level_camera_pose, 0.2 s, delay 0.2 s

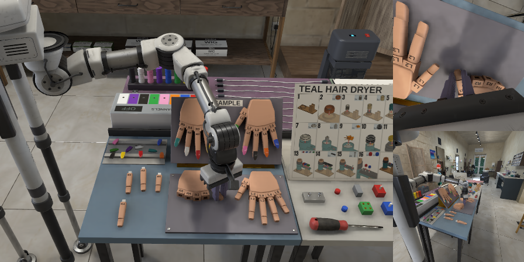R 80 783 655, 0 100 0, -87 0 -49, 15. Base. Camera 1665, 1 64 77, 100 -2 0
R520696414500600500413500451015 B500500500

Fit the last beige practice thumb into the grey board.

R519696415500600500413500451000
